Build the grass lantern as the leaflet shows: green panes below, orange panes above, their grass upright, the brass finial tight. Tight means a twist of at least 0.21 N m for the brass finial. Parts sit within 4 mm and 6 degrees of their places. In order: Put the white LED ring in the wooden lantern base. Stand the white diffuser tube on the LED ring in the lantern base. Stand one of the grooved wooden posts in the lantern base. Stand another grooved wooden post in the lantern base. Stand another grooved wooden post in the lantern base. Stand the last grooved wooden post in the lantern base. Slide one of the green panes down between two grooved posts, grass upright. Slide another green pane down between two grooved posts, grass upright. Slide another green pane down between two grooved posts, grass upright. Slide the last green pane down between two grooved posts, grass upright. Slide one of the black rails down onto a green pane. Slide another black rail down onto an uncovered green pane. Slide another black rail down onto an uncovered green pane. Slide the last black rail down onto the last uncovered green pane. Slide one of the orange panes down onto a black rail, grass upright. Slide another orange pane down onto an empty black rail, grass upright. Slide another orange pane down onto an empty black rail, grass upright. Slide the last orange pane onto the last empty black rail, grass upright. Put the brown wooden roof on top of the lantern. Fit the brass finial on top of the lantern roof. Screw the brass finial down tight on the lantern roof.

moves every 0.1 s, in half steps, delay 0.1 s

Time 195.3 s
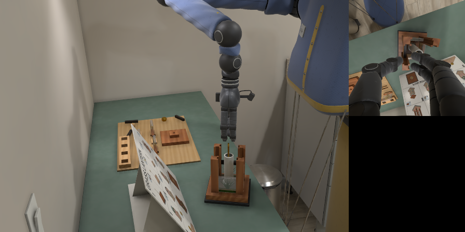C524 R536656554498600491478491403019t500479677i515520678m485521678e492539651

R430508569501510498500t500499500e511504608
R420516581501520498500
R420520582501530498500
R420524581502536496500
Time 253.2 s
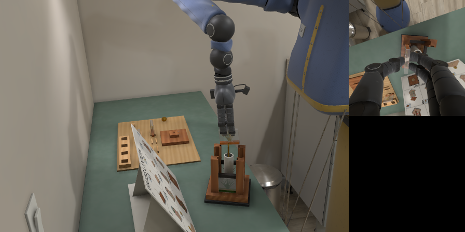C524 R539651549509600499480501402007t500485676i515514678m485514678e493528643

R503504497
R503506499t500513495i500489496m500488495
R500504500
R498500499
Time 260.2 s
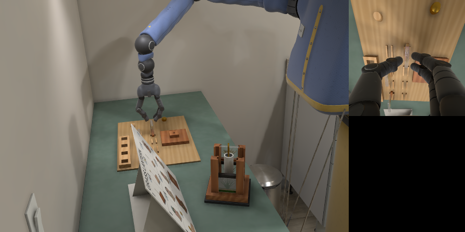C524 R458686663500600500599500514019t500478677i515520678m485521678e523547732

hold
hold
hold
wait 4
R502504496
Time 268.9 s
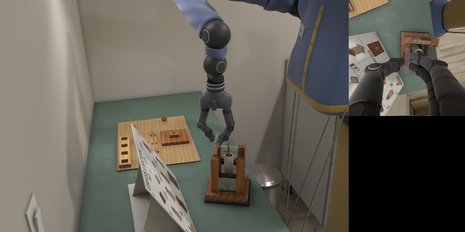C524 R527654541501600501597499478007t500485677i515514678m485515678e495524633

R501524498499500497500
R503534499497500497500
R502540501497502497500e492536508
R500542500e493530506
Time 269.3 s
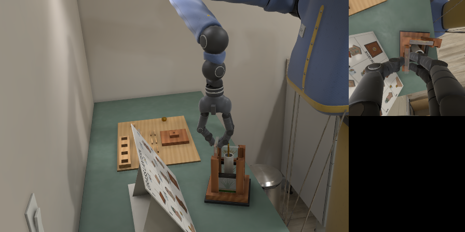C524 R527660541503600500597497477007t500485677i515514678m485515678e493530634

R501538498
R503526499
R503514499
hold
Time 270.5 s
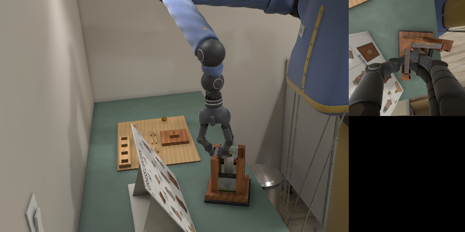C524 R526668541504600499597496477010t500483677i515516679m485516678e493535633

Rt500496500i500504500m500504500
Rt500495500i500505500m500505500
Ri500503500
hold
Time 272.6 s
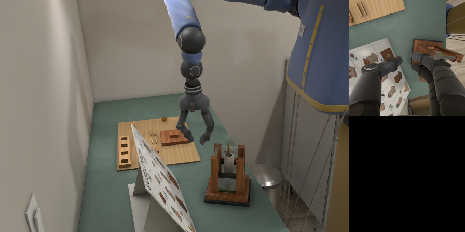C524 R505662557503600499599497485020t500478677i515520679m485521678e494528656

R410532565501484503500e503514556
R410534565500484504500e504516554
R408534569500484504500e505516548
R409534567501484503500e504516541
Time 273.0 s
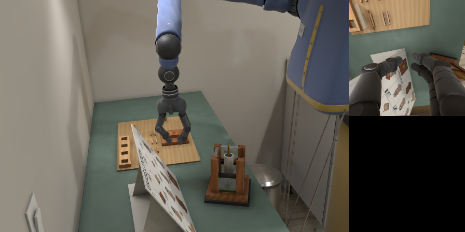C524 R484670573502600500600498499020t500478677i515520679m485521678e495531668

R409534567501484503500e503518537
R410538565500484504500e502522529
R412538564500486504500
R425534554501492503500
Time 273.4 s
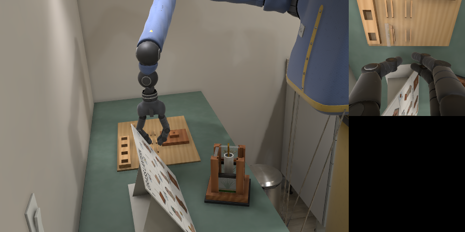C524 R463678588501600500599499511020t500478677i515520679m485521678e496535674

R441530544501496503500
R464526526
R486520511
R497508501
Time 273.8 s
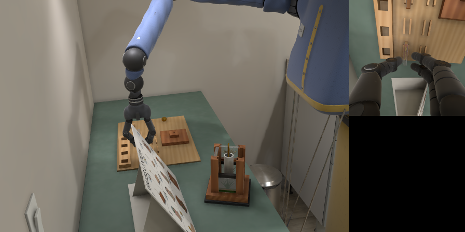C524 R451686597501600500599499514020t500478677i515520679m485521678e495539676

hold
hold
hold
hold
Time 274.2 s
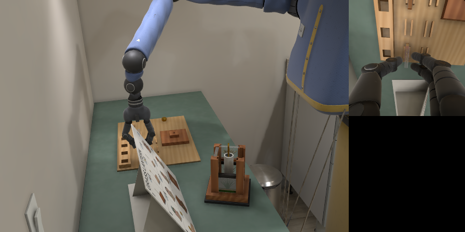C524 R451686597500600500599500514020t500478677i515520679m485521678e496539676

hold
hold
R502496496
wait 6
R503506499
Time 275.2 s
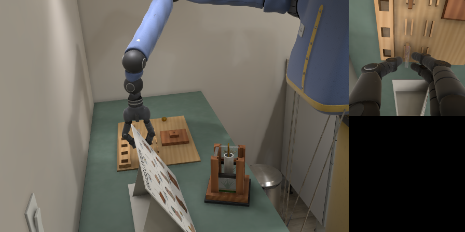C524 R451686597500600500599500514020t500478677i515520679m485521678e495539676

R503514499
R503524499500502500500
R503530499e496522494
R504524500
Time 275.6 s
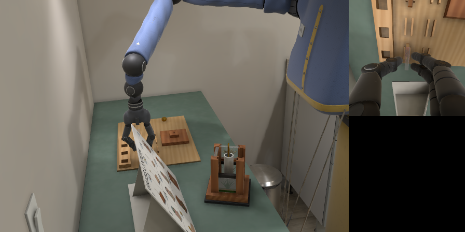C524 R451692597500600500599500513020t500478677i515520679m485521678e495543675

R503512499
R503504499
hold
hold
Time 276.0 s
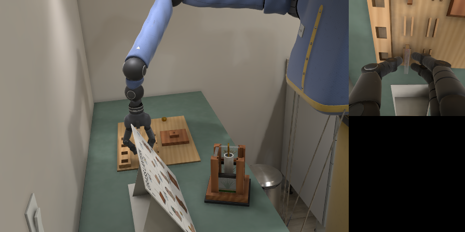C524 R451694597500600500599500513020t500478677i515520679m485521678e495544674

hold
Rt500506500i500494500m500495500
hold
Rt500506500i500494500m500495500
Rt500506500i500494500m500495500
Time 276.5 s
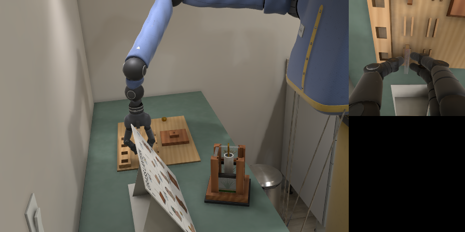C524 R451694597500600500599500513011t500483677i515515679m485516678e495544674

Rt500501500i500498500m500495500
Rt500502499i500497499m500499500
Rt500508497i500494497m500495498
Rt500514494i500490496m500492496
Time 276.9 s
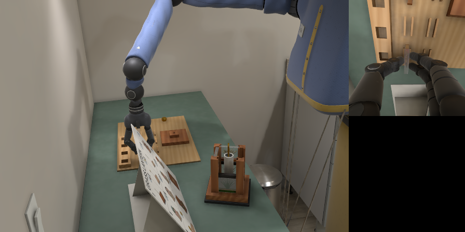C524 R451694597500600500599500513009t500483677i515514679m485515679e495544674

Rt500517493i500488495m500489495
hold
Ri500487494m500489495
hold
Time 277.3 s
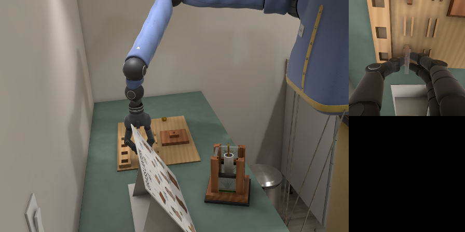C524 R451694597500600500599500513006t500485677i515514678m485515678e495544674

Ri500487495
hold
hold
R503480497
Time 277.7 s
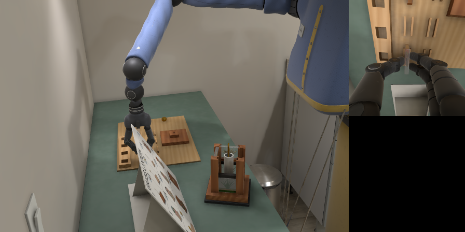C524 R451694597500600500599500513006t500485677i515514678m485515678e495544674

R508460492
R530440476502496501500
R559432456502490501500
R576430437501478503500e502450475
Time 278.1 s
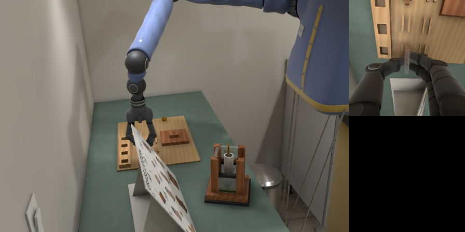C524 R457683592499600500599501517006t500485677i515514678m485515678e496536675

R586438429501466503500e501448459
R592444425502458501500
R595446424504454502500
R593448423504454502500
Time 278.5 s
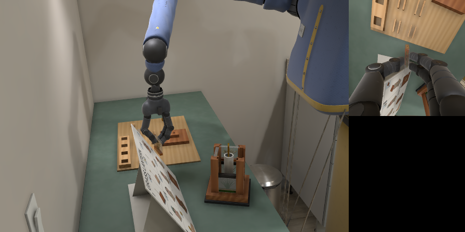C524 R477670576496600501589503546006t500485677i515514678m485515678e496524664

R593450423504454502500e503456434
R595452424504454502500e506456428
R595450424504456500500e508458423
R595450424504456500500e512456420
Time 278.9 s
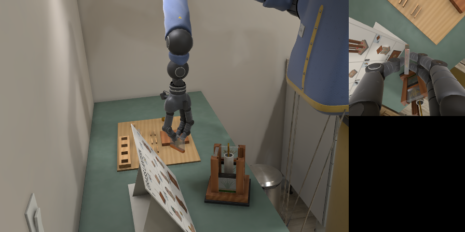C524 R497659559494600502568503574006t500485677i515514678m485515678e497513647

R595452424504454502500e516458415
R595452424504454502500e520458415
R596454422504456500500e524462412
R593460423504460500500e525468408
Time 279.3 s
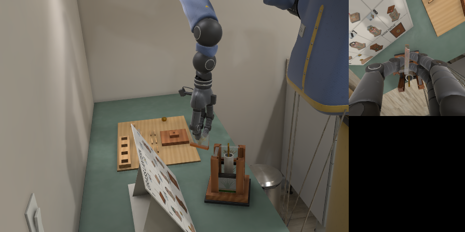C524 R518649542491600503538501593006t500485677i515514678m485515678e502503627

R592472427504468500500e525478408
R579492436503480499500e520496421
R561510451501490498500
R534522473
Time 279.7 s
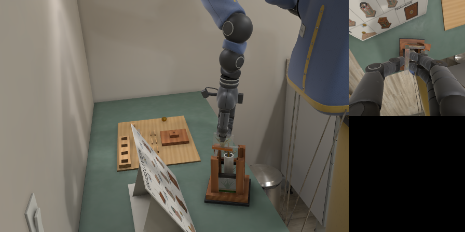C524 R535647529491599504521498598006t500485677i515514678m485515678e507501608

R510524491
R503514499
R502502501
hold
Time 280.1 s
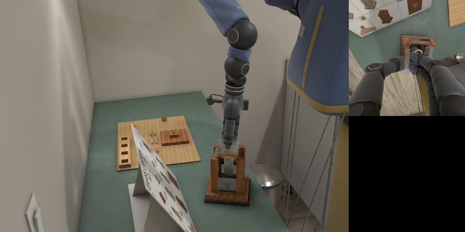C524 R536651528491600504521498598006t500485677i515514678m485515678e507504605

hold
hold
hold
hold
hold
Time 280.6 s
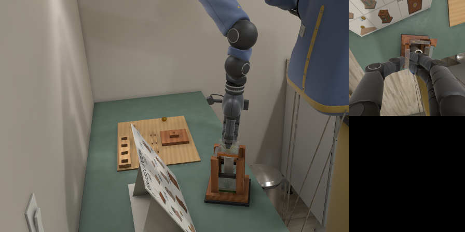C524 R536651528491600504521498598006t500485677i515514678m485515678e507504605

hold
R504500500
hold
R503498499
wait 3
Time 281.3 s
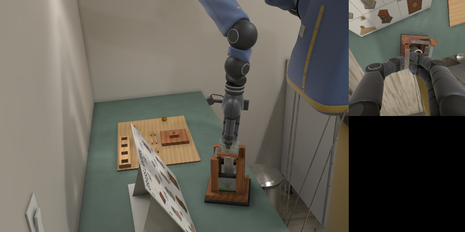C524 R536651528491600504521498598006t500485677i515514678m485515678e507504605

R498498499499504502500
R496498498499506502500
R498500499
R501502498
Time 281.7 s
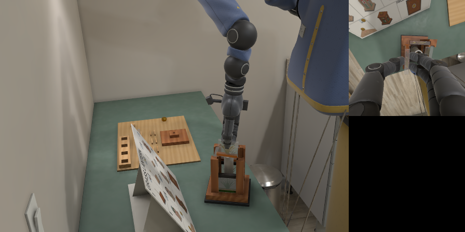C524 R535651528491600503524499597006t500485677i515514678m485515678e506504606

R503506499
R504506500
R505502498
R508500497501500498500
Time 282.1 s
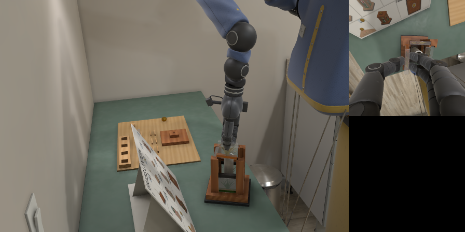C524 R536653528491600503524499597006t500485677i515514678m485515678e506505605

R503502499500500496500
R497504501497500492500
R495504502497500488500
R493502501499500488500
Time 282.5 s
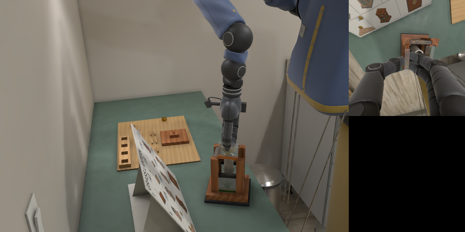C524 R535654528497600502524499597006t500485677i515514678m485515678e504508610

R496500500
hold
hold
hold
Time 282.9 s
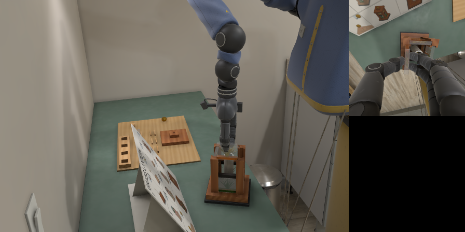C524 R535654528499600502524498597006t500485677i515514678m485515678e503509611

hold
hold
R501510498
R503524499
R503534499
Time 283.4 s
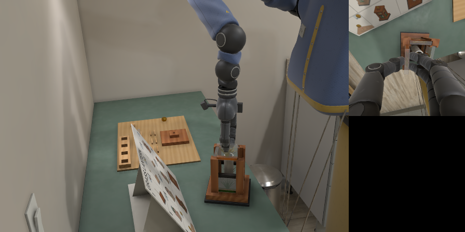C524 R534657528499600502524498597006t500485677i515514678m485515678e502511611

R503540499e491530491
R503542499e491530490
R503538497e492528492
R503526499
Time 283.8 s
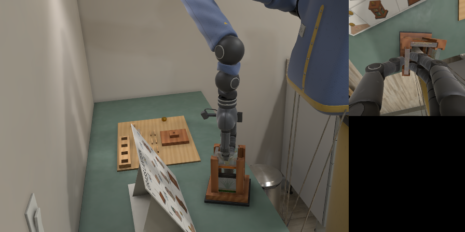C524 R534665528500600502524498597006t500485677i515514678m485515678e501518608

R503514499
R503504499
hold
hold
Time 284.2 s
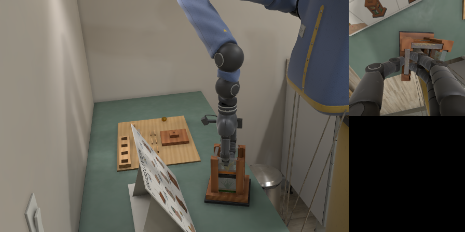C524 R534668528499600502524498597006t500485677i515514678m485515678e500519607

Rt500508497i500493498m500494498
Rt500500499i500499500m500499500
Rt500498500i500501500m500501500
Rt500497500i500503500m500503500
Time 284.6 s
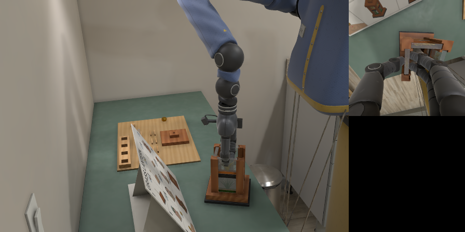C524 R534668528499600502524498597009t500483677i515514679m485515678e500519607

Rt500497500i500504500m500504500
Rt500495500i500506500m500506500
hold
Rt500498500i500503499
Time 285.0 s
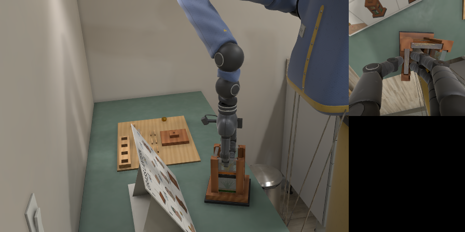C524 R534668528499600502524498597019t500478677i515520679m485521678e500519607

hold
hold
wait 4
R503490499
R503472499
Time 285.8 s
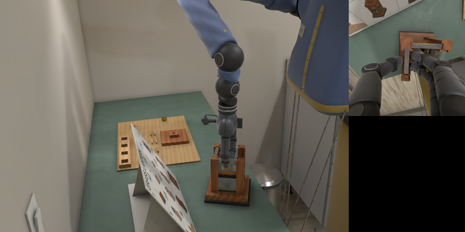C524 R534668528499600502524498597021t500478677i515521678m485522678e501519608

R500450500
R499430502
R486430518500502500500m500499500
R464448545500504500500e500460570
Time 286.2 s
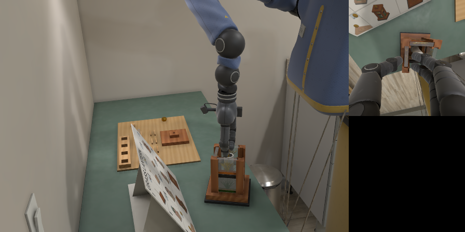C524 R533655530499600502524499597021t500478677i515521678m485522678e502509614

R445472570500510500500e492474593
R431494585501520498500e486494605
R425512594501526498500e484512611
R423520595500532500500e486520610
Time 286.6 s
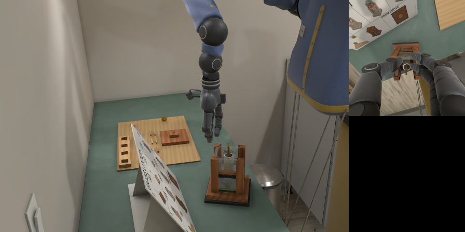C524 R516653551500600501540499592021t500478677i515521678m485521678e500507636

R425522594499534502500e490524605
R427524590501534503500e493528600
R427526590502536501500e497528595
R426528592502536501500e502526593
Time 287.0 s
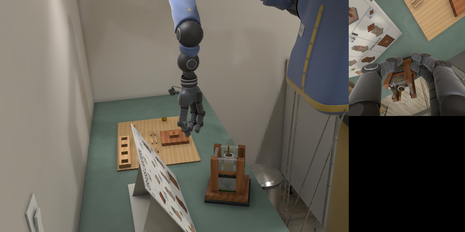C524 R501658570500600501561499579021t500478677i515521678m485521678e499512659

R424526591499534502500e507526588
R426526592499534502500
R425524594501534503500
R426526592502534501500
